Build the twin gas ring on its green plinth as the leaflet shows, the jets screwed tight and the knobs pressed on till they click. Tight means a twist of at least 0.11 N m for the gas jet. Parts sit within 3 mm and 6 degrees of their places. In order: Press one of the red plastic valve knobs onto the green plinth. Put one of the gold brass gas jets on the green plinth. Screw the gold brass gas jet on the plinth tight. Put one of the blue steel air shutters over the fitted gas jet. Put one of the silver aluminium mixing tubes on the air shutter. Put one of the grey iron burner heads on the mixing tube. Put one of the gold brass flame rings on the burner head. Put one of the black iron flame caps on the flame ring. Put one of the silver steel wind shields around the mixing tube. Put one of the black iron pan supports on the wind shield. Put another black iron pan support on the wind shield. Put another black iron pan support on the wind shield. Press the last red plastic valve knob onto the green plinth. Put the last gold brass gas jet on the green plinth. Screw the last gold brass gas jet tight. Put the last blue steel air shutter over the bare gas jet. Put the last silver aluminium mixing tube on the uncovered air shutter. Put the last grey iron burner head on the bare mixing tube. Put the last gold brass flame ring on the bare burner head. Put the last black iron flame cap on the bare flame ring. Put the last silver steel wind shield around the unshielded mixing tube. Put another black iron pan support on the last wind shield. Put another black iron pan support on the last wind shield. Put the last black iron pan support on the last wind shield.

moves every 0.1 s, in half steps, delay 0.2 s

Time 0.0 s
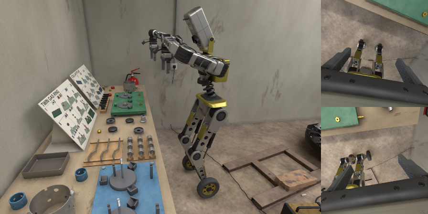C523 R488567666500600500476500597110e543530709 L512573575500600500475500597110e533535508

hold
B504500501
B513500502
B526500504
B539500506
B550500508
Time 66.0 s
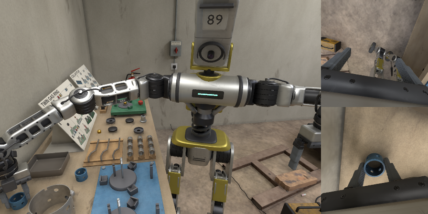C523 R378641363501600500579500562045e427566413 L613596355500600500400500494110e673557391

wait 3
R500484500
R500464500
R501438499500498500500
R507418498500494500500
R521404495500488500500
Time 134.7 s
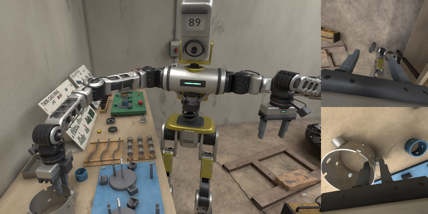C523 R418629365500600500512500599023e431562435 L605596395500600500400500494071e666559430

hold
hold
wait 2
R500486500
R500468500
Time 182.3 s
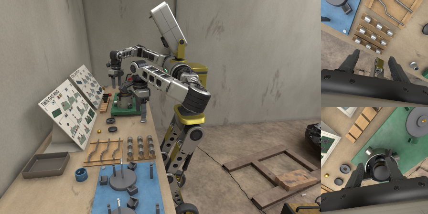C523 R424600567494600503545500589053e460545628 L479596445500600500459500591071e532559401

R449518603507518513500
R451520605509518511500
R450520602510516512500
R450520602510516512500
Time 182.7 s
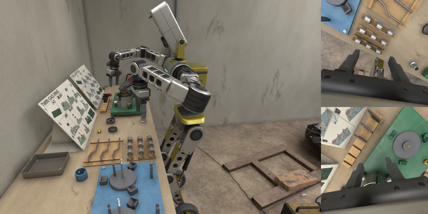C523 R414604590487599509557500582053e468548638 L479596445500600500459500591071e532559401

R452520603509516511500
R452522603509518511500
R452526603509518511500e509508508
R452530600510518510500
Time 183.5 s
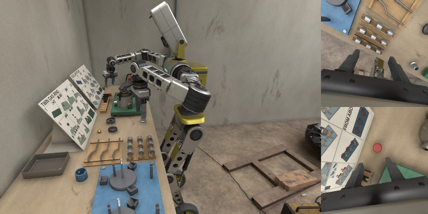C523 R393616633476593527575500566053e473554644 L479596445500600500459500591071e532559401

R486546523504504504500
R493534510
R499518501
hold
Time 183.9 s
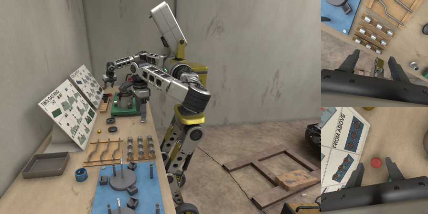C523 R389626642475591532579500562053e471558642 L479596445500600500459500591071e532559401

hold
R500500500
R500502500
R499508501497502497500
R496514502491502495500
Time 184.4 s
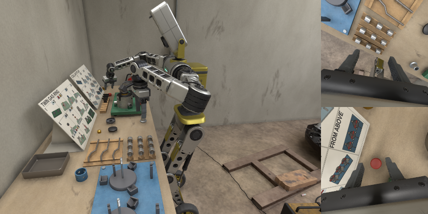C523 R389627642475591532579500562053e471559642 L479596445500600500459500591071e532559401

R497524500486500489500
R501530499483500486500
R501534496483500486500
R503534497486500489500
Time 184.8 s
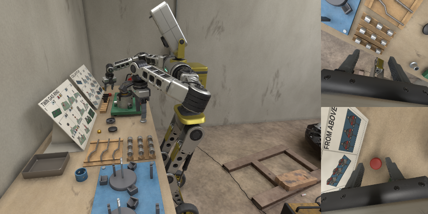C523 R389631642481595525579500561053e469560640 L479596445500600500459500591071e532559401

R503536497490500493500
R500536500
R500528500
R500518500
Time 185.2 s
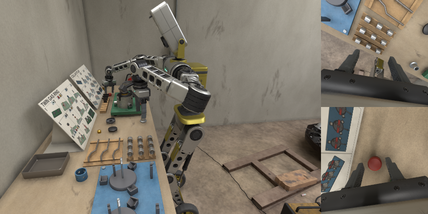C523 R389639642488598516579500561053e465564637 L479596445500600500459500591071e532559401

R500510500
R500504500500498500500
hold
R500500500
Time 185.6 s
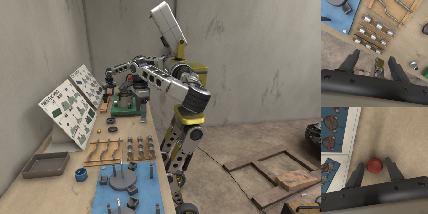C523 R389643642487598516579500561053e465566636 L479596445500600500459500591071e532559401

R500500500500500500460
R500500500500500500460
R500500500500500500460
R500500500500500500490
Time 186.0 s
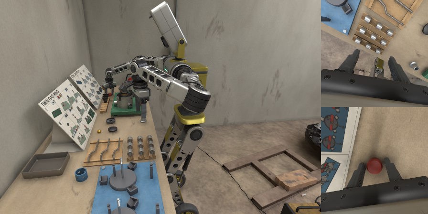C523 R389643642487598516579500562035e465566636 L479596445500600500459500591071e532559401

R500500500500500500490
R500500500500500500490
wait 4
R500486500
R500470500
R500448497
R504432490
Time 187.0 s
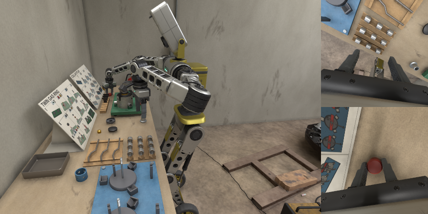C523 R389642642487598516579500562035e465566636 L479596445500600500459500591071e532559401

R510422469e515460514
R518424449e513458512
R525438427
R530454416
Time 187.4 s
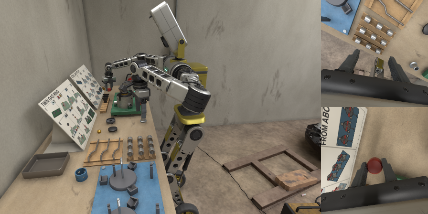C523 R390630640487598516579500562035e467560639 L479596445500600500459500591071e532559401

R531468409
R533478404
R533484401
R533488401
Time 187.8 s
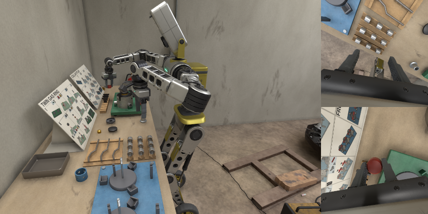C523 R396617622487598516579500562035e469554640 L479596445500600500459500591071e532559401

R533492404
R530496410e477486472
R525502424
R521508440
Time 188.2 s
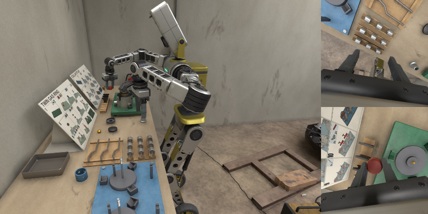C523 R402615603487598517579500562035e466552637 L479596445500600500459500591071e532559401

R514514459
R508518477
R504514490
hold
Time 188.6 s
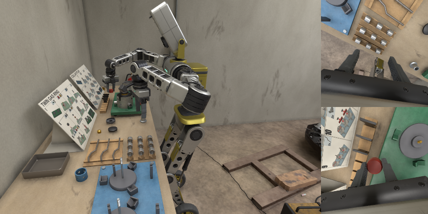C523 R408616587487598516579500562035e462551632 L479596445500600500459500591071e532559401

hold
hold
B499500497
B498500487
B496500472
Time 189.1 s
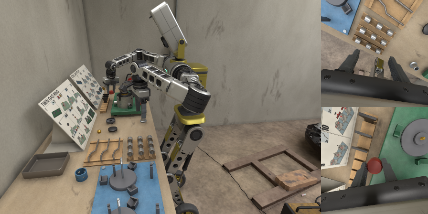C523 R408618586487598516579500562035e461552631 L479596445500600500459500591071e532559401

R500500503500502500500 L499500501 B493500458
B491500446
R503498503 B490501437
B489501430
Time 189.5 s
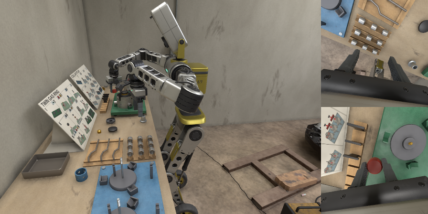C523 R414618596489598517583500555035e471552637 L474596450500600500466500594071e524559402

L499500501 B489501427
R500500500 B489501427
B489501430
B490500437
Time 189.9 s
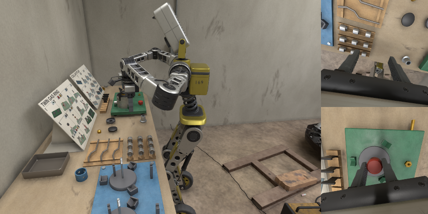C523 R435618620493598519593500537035e498552649 L463596465500600500486500599071e503559408

B492500446
B494500457
R499500499 L500500497 B496500471
B498500486
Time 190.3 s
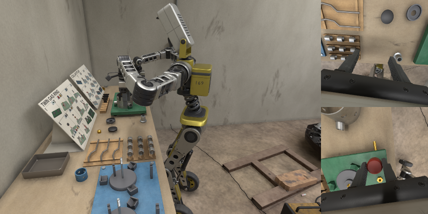C523 R458618639496598520598500519035e526552655 L456596481500600500505500600071e484559417

R497500497
hold
hold
L501500499
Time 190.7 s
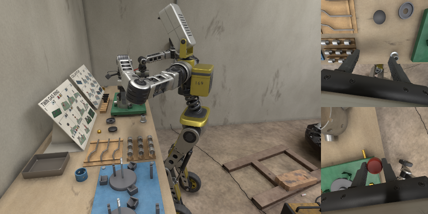C523 R465618643497598520599500513035e533552656 L455596486500600500510500599071e479559421

hold
hold
R497502486
R493504469
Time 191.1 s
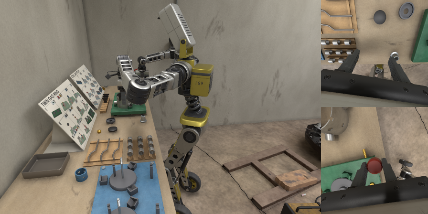C523 R464618643497598520599500513035e533552656 L455596486500600500510500599071e479559420

R490506449
R487508435
R485514425
R485520423
